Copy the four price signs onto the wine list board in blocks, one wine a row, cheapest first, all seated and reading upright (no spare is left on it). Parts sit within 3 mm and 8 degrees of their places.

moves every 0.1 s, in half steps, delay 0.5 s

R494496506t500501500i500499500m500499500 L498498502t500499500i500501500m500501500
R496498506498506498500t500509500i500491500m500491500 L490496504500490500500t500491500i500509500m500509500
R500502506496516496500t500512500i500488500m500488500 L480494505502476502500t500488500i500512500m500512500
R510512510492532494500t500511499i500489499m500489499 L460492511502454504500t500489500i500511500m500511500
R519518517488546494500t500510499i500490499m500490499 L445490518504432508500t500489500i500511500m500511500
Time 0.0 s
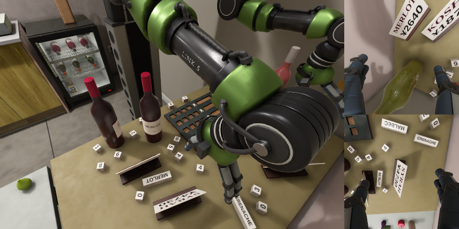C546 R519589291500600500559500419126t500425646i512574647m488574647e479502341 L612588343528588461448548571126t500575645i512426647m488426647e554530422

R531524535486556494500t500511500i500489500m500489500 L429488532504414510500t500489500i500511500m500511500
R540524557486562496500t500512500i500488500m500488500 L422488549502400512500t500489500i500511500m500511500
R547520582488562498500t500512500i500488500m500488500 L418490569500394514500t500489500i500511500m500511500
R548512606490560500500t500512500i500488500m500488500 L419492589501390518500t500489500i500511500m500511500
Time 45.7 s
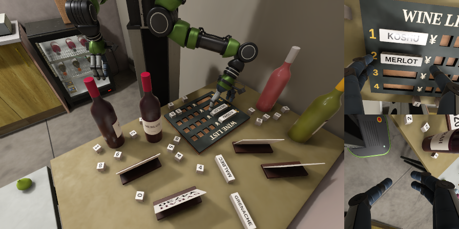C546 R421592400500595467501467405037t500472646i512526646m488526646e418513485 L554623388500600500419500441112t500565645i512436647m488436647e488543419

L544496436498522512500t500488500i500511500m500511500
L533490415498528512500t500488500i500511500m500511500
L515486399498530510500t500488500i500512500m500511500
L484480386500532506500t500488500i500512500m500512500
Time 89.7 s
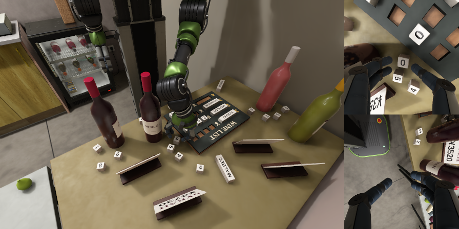C546 R427584403513595470539467414037t500472646i512526646m488526646e390506480 L502630345480598508591521465037t500528645i512474647m488474647e517541425

hold
hold
hold
L502500502
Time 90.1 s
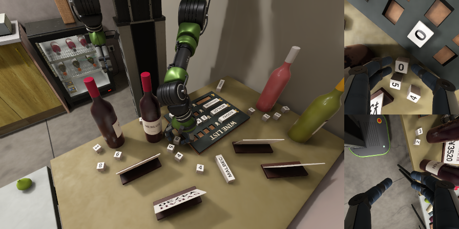C546 R427584403513595470539467414037t500472646i512526646m488526646e390506480 L502634345480598508591521465037t500528645i512474647m488474647e516541423

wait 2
L502500502t500492500i500508500m500508500
L502502502t500489500i500512500m500512500
Lt500491500i500508500m500508500
L500500500500498500500t500497499i500503499m500503499
L500492500498482500500t500495498i500504498m500504498
L502482500498460500500t500491496i500507497m500507497
L508468502498432500500
L514460504500408500500t500491497i500507498m500507498
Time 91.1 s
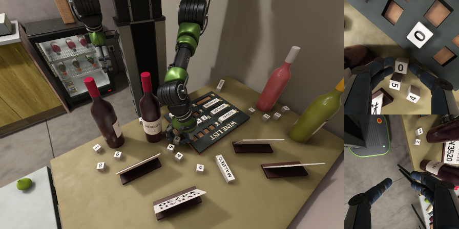C546 R427584403513595470539467414037t500472646i512526646m488526646e390506480 L502635345480598508591521465025t500522645i512479647m488479647e516541423

L522456507500394500500
L528456511500390500500
L535460519500388500500
L539466527502388502500
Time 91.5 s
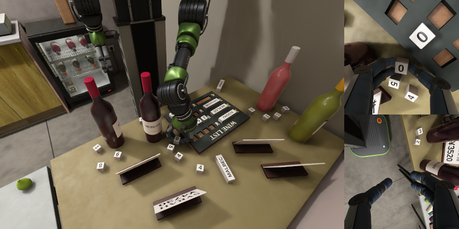C546 R427584403513595470539467414037t500472646i512526646m488526646e390506480 L502633345480598505594521474021t500520645i512482646m488482646e516541423

L541472535502388502500
L541478541502388502500
L535484543500388502500
L530488547500388502500
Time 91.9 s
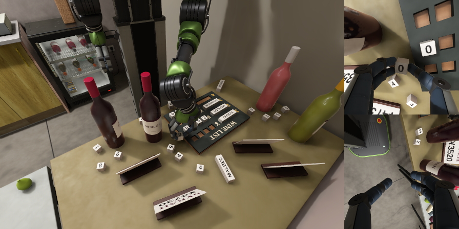C546 R427584403513595470539467414037t500472646i512526646m488526646e390506480 L506626346480598492593521531020t500519645i512482646m488482646e518541424

L522492547500388502500
L514496548500388502500
L501500544500386500500
L491502540502386500500
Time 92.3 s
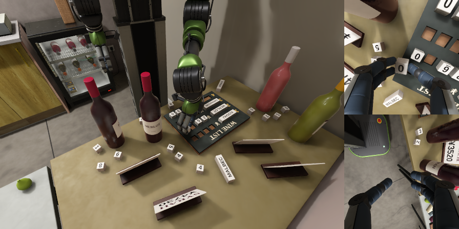C546 R427584403513595470539467414037t500472646i512526646m488526646e390506480 L513621351489598481551522583020t500519645i512482646m488482646e521543430

L483506537502386500500
L475510533502388502500
L471512525500388502500
L469516521500388500500
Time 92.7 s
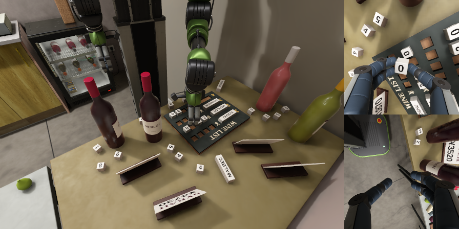C546 R427584403513595470539467414037t500472646i512526646m488526646e390506480 L517619359502597478486522596020t500519645i512482646m488482646e524545439

L468520515500386500500
L468524511500386500500
L470526505500388502500
L474524503500392502500
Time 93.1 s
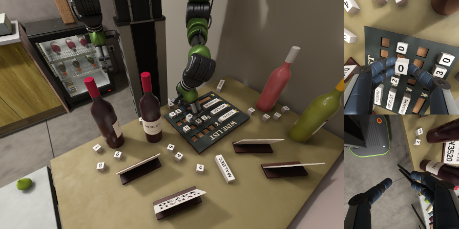C546 R427584403513595470539467414037t500472646i512526646m488526646e390506480 L515620365516598485428522565020t500519645i512482646m488482646e524546447

L482520499500408502500
L488514498500428500500
L494508500500458500500
L496504500498480500500
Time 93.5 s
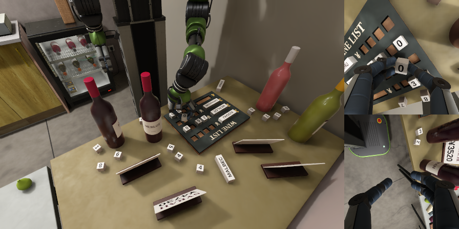C546 R427584403513595470539467414037t500472646i512526646m488526646e390506480 L509624368522597499403522504020t500519645i512482646m488482646e524547452

hold
hold
hold
hold
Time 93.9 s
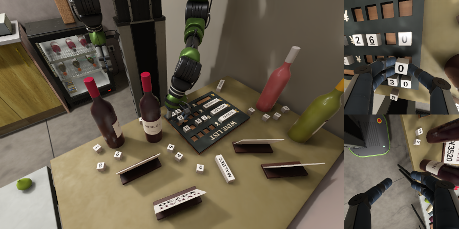C546 R427584403513595470539467414037t500472646i512526646m488526646e390506480 L506627369519598512417522449020t500519645i512482646m488482646e524547453

L500500496
L500502494
L500504496
L500506498
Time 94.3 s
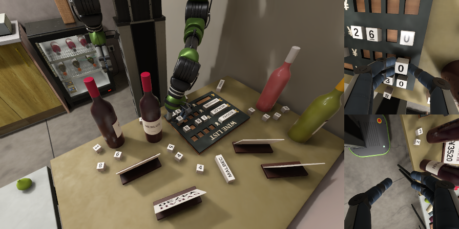C546 R427584403513595470539467414037t500472646i512526646m488526646e390506480 L505628369517598512421521442020t500519645i512482646m488482646e524547453

L500506500
L500508500
L500508502
L500508502
hold
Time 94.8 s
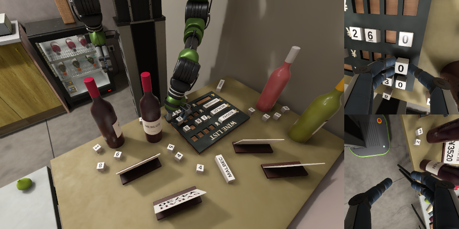C546 R427584403513595470539467414037t500472646i512526646m488526646e390506480 L505628368518598512421522442020t500519645i512482646m488482646e524547453

hold
hold
L502502500t500494498i500505498m500505498
L502504500t500498500i500502500m500502500
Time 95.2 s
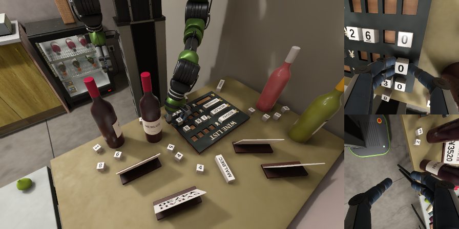C546 R427584403513595470539467414037t500472646i512526646m488526646e390506480 L505630368518598512421522442020t500519645i512482646m488482646e524547452

Lt500501500i500499500m500499500
L502500500t500503500i500498500m500498500
L504486492500492502500t500504500i500497499m500497499
L505470478500480506500t500505501i500496500m500496500
L506460454496466510500t500506500i500495500m500495500
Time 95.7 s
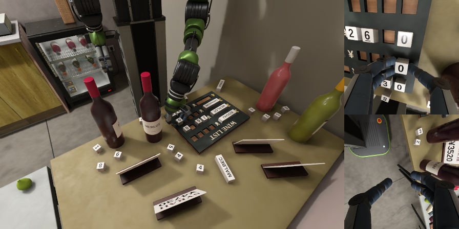C546 R427584403513595470539467414037t500472646i512526646m488526646e390506480 L505630368518598512421521442020t500519645i512482646m488482646e524547452

L504462432492458514500t500504500
L497476412488452514500t500503500i500497500
L485492398486450514500
L470512395484454511500m500499500
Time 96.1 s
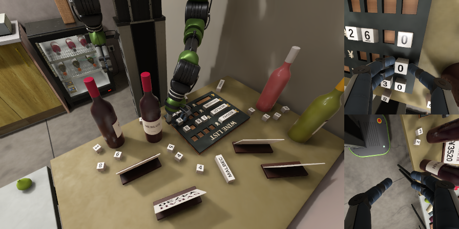C546 R427584403513595470539467414037t500472646i512526646m488526646e390506480 L505630368517598513422521441025t500521645i512479646m488479646e524547452

L459524401482460507500
L455532421484470503500
L460532443488478500500
L475522469492488498500
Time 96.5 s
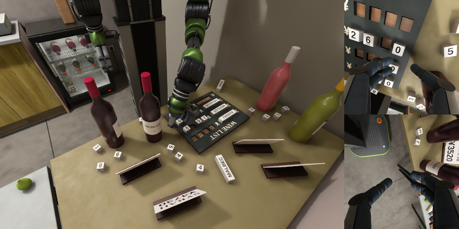C546 R427584403513595470539467414037t500472646i512526646m488526646e390506480 L505624357507599512436513424035t500527645i512474646m488475646e523546447

hold
hold
L500498502
hold
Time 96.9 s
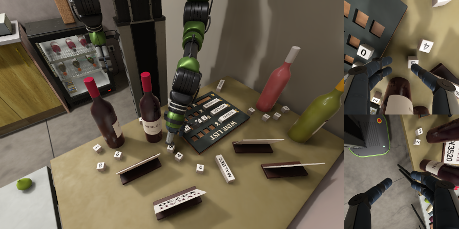C546 R427584403513595470539467414037t500472646i512526646m488526646e390506480 L499627339500600504458503409036t500527645i512474646m488474646e521544434

L500502502
L500516502
L500530504
L500526504
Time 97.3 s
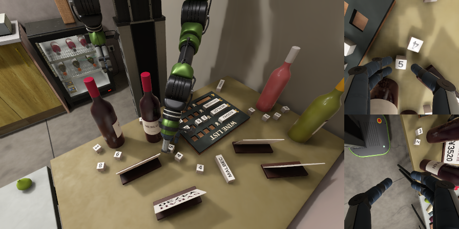C546 R427584403513595470539467414037t500472646i512526646m488526646e390506480 L496630335500600500463501407036t500527645i512474646m488474646e519543430

L500514504
hold
hold
hold
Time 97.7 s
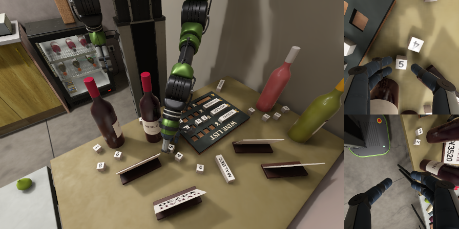C546 R427584403513595470539467414037t500472646i512526646m488526646e390506480 L496631335500600500463500407036t500527645i512474646m488474646e519543430

L500502502500502500500t500493500i500508500m500508500
L500504502t500489500i500511500m500511500
Lt500489500i500511500m500511500
L502498502t500498500i500502500m500502500
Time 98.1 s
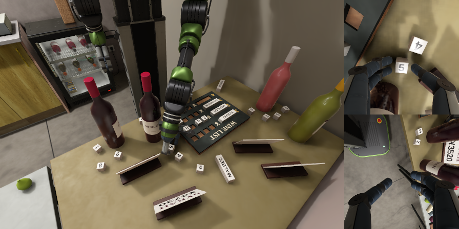C546 R427584403513595470539467414037t500472646i512526646m488526646e390506480 L496634335500600500463500407036t500527645i512474646m488474646e519543428

L508484514500504502500t500496498i500503498m500503498
L519470529500510502500t500492496i500506497m500506497
L534452555500520500500
L547438574500528500500t500492497i500507498m500507498
L557438594500534500500t500492498
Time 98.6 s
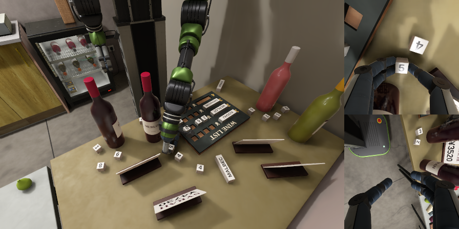C546 R427584403513595470539467414037t500472646i512526646m488526646e390506480 L495635336500600500462500408021t500519646i512481647m488481647e519543428

L562444606500538500500
L562468614500540500500
L562490614500542500500
L556516608500540500500
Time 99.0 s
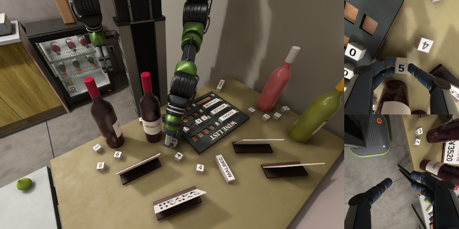C546 R427584403513595470539467414037t500472646i512526646m488526646e390506480 L499629341500600500455500411020t500519644i512481646m488482646e521544435

L549532596502536500500
L537540575502528500500
L526536553502520500500
L515524530
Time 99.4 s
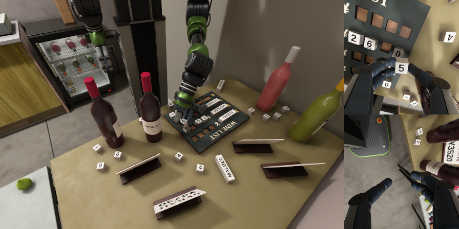C546 R427584403513595470539467414037t500472646i512526646m488526646e390506480 L510620360500600500436500423020t500519645i512482646m488482646e525547456

hold
hold
hold
hold
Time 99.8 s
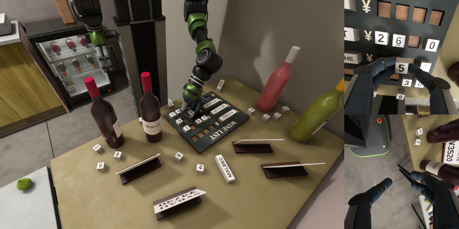C546 R427584403513595470539467414037t500472646i512526646m488526646e390506480 L518626376500600500421500438020t500519645i512481646m488482646e523546469

L500500500
L498500498
L498502496
L498504496
L500508498
L500508500
L500508500
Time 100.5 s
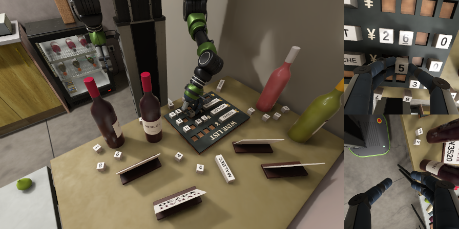C546 R427584403513595470539467414037t500472646i512526646m488526646e390506480 L519628379500600500420500441020t500519645i512481646m488482646e522545470

L500506500
L500510500
L500512500
hold
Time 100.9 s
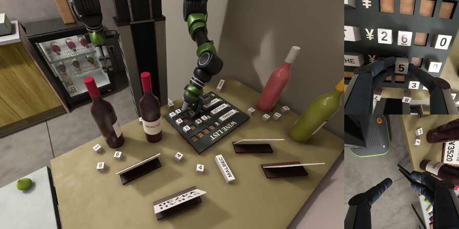C546 R427584403513595470539467414037t500472646i512526646m488526646e390506480 L519629378500600500420500441020t500519645i512481646m488482646e523545470

hold
hold
L500502500t500494498i500505499m500505499
Lt500498500i500502500m500502500
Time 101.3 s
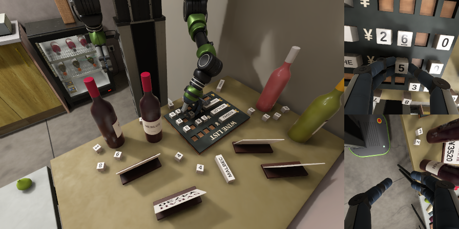C546 R427584403513595470539467414037t500472646i512526646m488526646e390506480 L519630378500600500420500441020t500519645i512481646m488482646e523546469

L500502500t500501500i500499500m500499500
L500500500500504500500t500502500i500498500m500498500
L502494504500522500500t500503500i500496500m500496500
L504484506500544500500t500504500i500495500m500495500
L504472508500572500500t500506500i500495500m500495500
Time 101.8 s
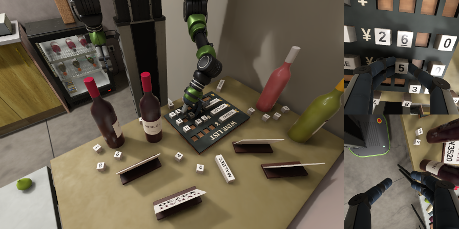C546 R427584403513595470539467414037t500472646i512526646m488526646e390506480 L519631378500600500420500441020t500519645i512481646m488481646e523546469

L500466510500594498500i500496500m500496500
L492464512500608498500
L483468517500612498500
L471472519500614496500
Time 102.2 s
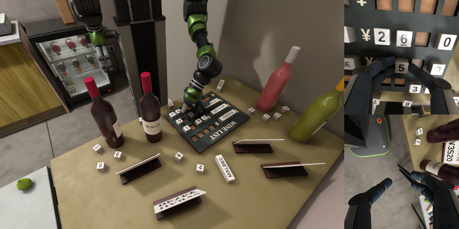C546 R427584403513595470539467414037t500472646i512526646m488526646e390506480 L519631379500600500417500444025t500521645i512479646m488479646e523546468

L459480525498614494500
L447486528496612494500
L435494530496612494500
L425502529494612494500
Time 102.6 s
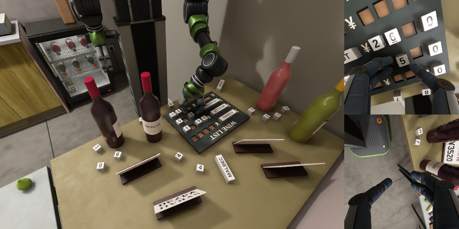C546 R427584403513595470539467414037t500472646i512526646m488526646e390506480 L519626380501600499400501492035t500527645i512474646m488474646e523546464

L417510527492612494500
L413518523490612496500
L413522517490612498500
L414526507494612500500
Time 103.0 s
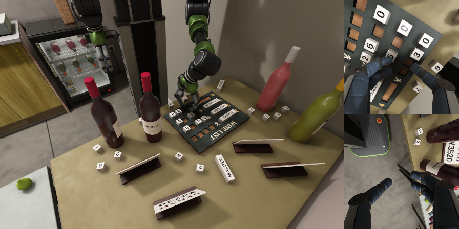C546 R427584403513595470539467414037t500472646i512526646m488526646e390506480 L512622384503600496418505558036t500527645i512474646m488474646e524546460

L416526499496612500500
L422520491500614498500
L427514484502614496500
L435504480502614494500
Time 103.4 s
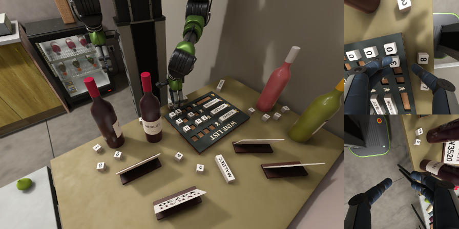C546 R427584403513595470539467414037t500472646i512526646m488526646e390506480 L498623389502599489474511596036t500527645i512474646m488474646e526547458

L441500478502612494500
L447494478500612494500
L453492478498612496500
L459490479498614498500
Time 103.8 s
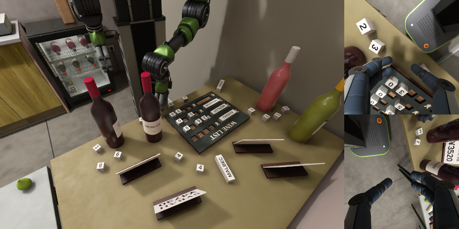C546 R427584403513595470539467414037t500472646i512526646m488526646e390506480 L483628389494599487542514590036t500527645i512474646m488474646e522546451

L465490481496614498500
L469490483496614500500
L473492483496614502500
L475498485498614500500
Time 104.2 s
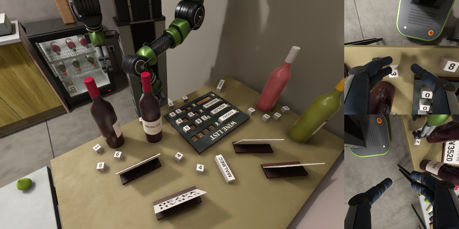C546 R427584403513595470539467414037t500472646i512526646m488526646e390506480 L472628385491599493590511542036t500527645i512474646m488474646e515545444

L475502483498612496500
L481508479494610490500
L489514472490604488500
L499518470490586488500
